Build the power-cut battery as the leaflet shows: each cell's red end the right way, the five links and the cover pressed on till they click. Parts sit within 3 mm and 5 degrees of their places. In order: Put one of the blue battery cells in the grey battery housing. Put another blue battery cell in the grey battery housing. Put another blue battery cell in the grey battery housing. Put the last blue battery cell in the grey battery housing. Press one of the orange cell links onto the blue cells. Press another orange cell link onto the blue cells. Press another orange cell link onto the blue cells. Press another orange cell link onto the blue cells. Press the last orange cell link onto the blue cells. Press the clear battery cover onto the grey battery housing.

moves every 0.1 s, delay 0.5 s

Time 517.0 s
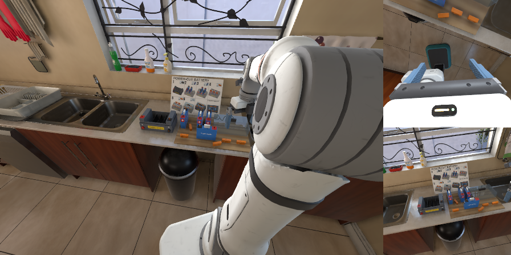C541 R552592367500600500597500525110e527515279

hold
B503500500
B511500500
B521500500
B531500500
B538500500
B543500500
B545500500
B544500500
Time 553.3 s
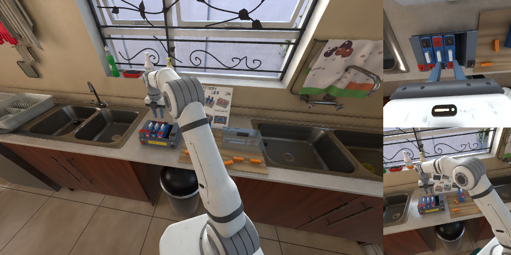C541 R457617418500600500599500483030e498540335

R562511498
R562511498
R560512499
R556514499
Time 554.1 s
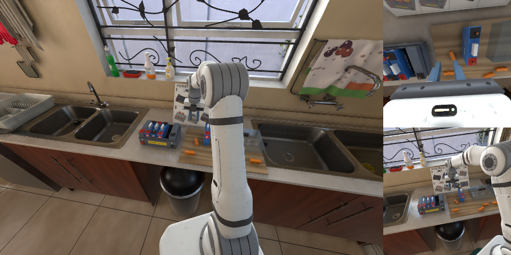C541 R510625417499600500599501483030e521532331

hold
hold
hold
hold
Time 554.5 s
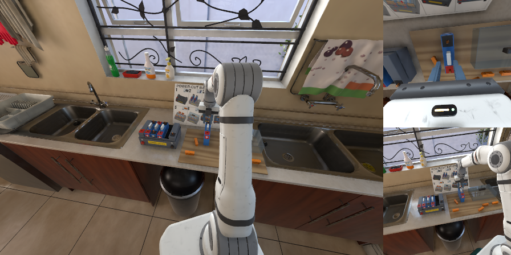C541 R526630417500600500599500483030e526532332

hold
R499500501
hold
hold
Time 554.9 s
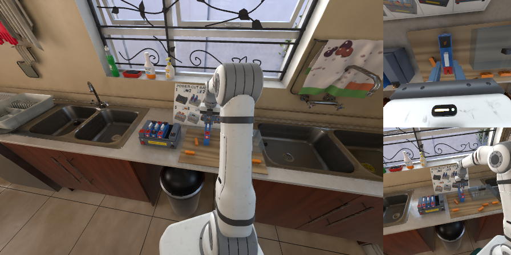C541 R526630417500600500599500483030e526532332

hold
R500507499
R500515499
R500521500
R500521500
R500513500
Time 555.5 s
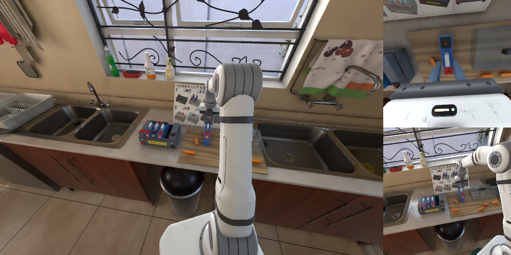C541 R526630417500600500599500483030e526532333

R500504500
hold
R500499500500500500470
hold
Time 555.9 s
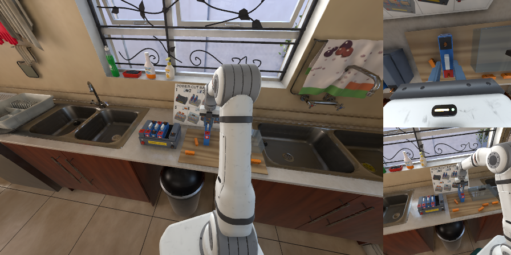C541 R526637417500600500599500483030e526534335

hold
R500500499
hold
hold
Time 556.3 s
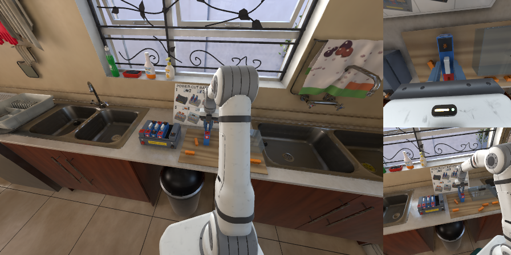C541 R526639417500600500599500483030e526535336

R500500500
hold
hold
R500491500500495500500
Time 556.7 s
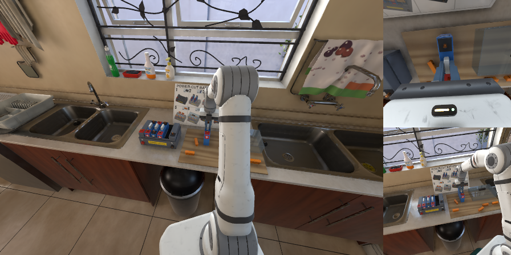C541 R526639417500600500599500483012e526535336

R498480500500488500500
R493465500500475500500
R487455499500464500500
R481457499501459500500
R477465499501457500500
R473473499501456500500
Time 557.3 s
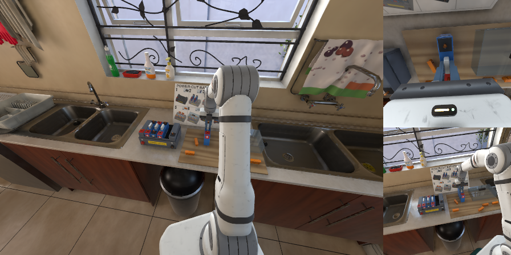C541 R526636417500600500600500491012e526534334

R471477499500456500500
R471482499500457500500
R470484499500457500500
R470487498501457500500
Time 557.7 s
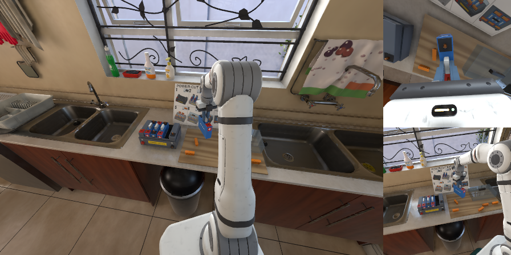C541 R518620416500600500588500548012e523530329

R469488498501456500500
R469489498500456500500
R469490499500457500500
R468491499500457500500
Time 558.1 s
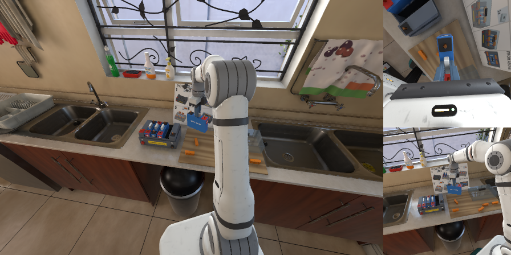C541 R505613416500600499541500591012e518530328

R467490498500456500500
R465490498500456500500
R464492498500457501500
R461496498500457501500
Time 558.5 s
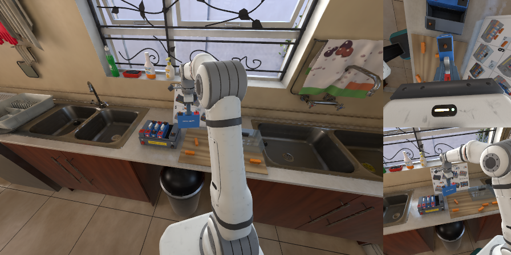C541 R492610416500600500477500597012e513530327

R460499498500459500500
R469505498501469500500
R482510498500480500500
R495506499500490500500
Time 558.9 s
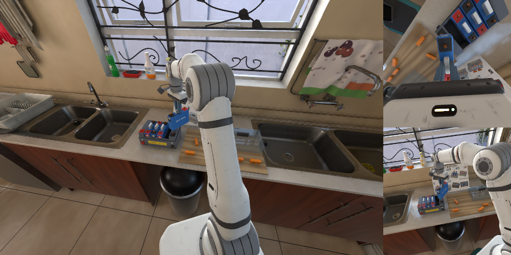C541 R477607416500600500422500563012e507532329

R500500500
hold
R501496498500500501500
hold
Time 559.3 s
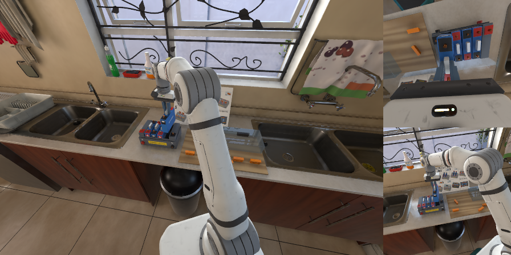C541 R464610415500600500402500520012e501536331

R500497499500500500500
R500498500
R500503500
R501508501
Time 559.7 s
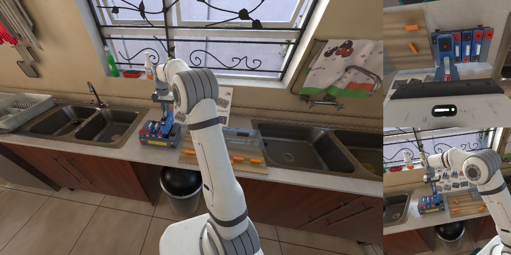C541 R463611415500600500401500517012e501536331

R501513500
R500516500
R500520499
R500521499
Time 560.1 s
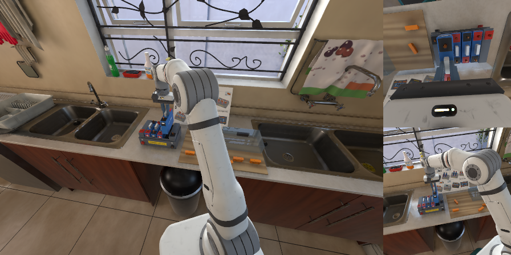C541 R463612415500600500401500517012e501536332

R501522499
R501524500
R501522499
R500519499
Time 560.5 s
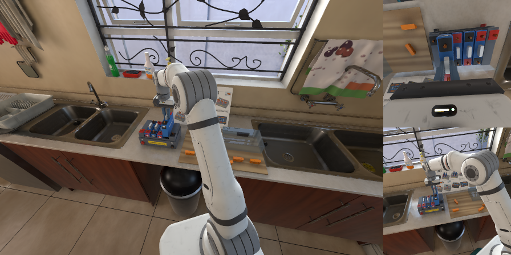C541 R463620416500600500401500517012e500537333

R500516499
R500513499
R500509499
R500507499
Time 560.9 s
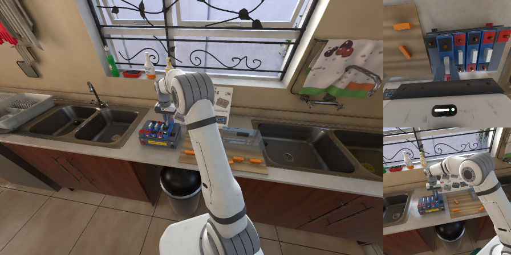C541 R463632416500600500401500517011e499540336

hold
hold
R500502499500500500510
hold
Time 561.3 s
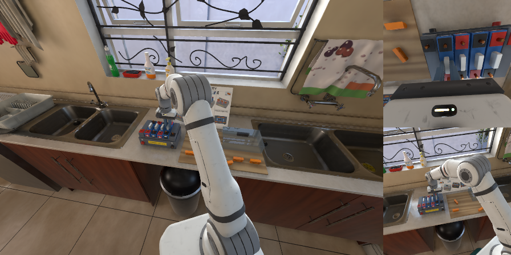C541 R463639416500600500401500517012e498542338

hold
hold
R501499499
R501491499
R500482500
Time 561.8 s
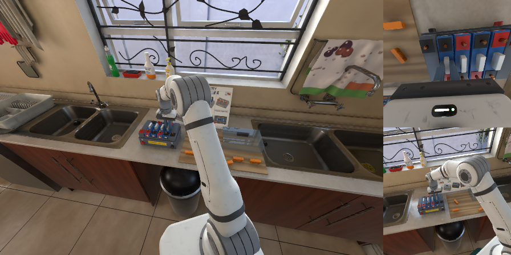C541 R463640416500600500401500517013e498542339

R501473499500503500500
R504470496500507500500
R515478486500515500500
R526493475500524500514
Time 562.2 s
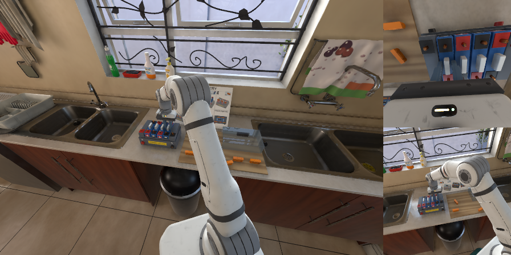C541 R463640416500600500401500517022e498542338

R533505469500533500500
R534513468500539500500
R533517469500542500500
R531518470499542500500
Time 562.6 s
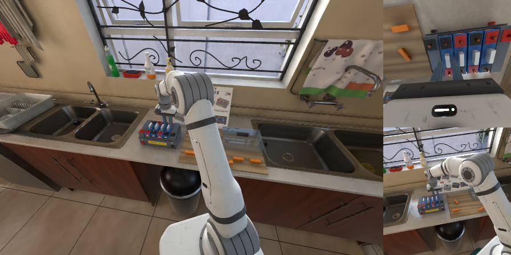C541 R465629414500600500403500524022e501537333

R530520471499542500500
R529524472500542499500
R528531474500541499500
R524535477500537500500
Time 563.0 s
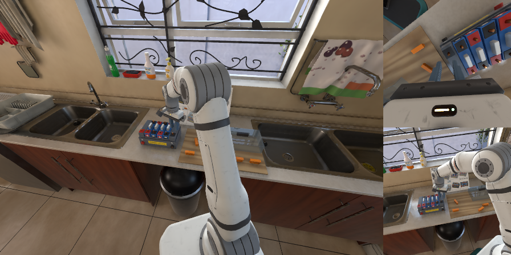C541 R478632401500600501427499569035e509529323

R516531485499527500500
R507522493499516500500
R502511498500507500500
hold
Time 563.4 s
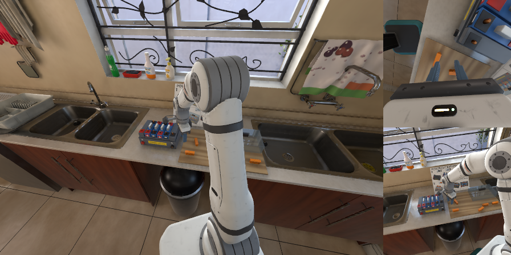C541 R491642389500600501482499598036e513526319

R500500500
R500500500
R500501500
R501507501
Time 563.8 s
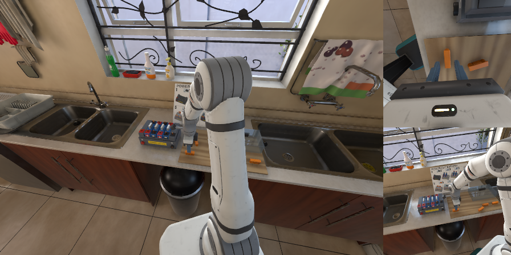C541 R497654384500600500517500599036e514527322

R501515501
R501520501
R500520500
R500513500
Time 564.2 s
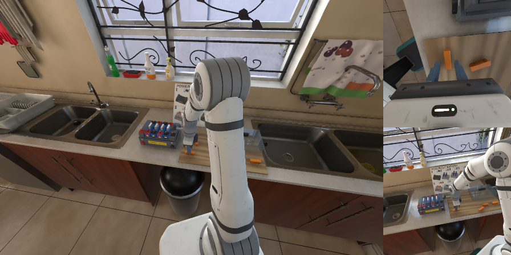C541 R497654384500600500517500599036e514527322

hold
hold
R500499499500499500464
hold
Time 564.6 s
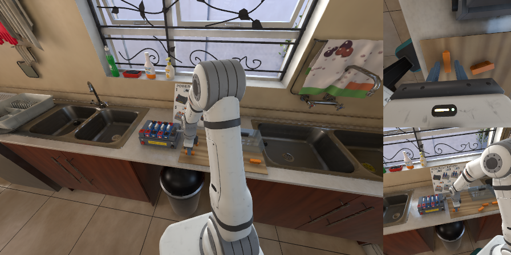C541 R497661384500600500517500599036e512530327

R500500500
hold
hold
hold
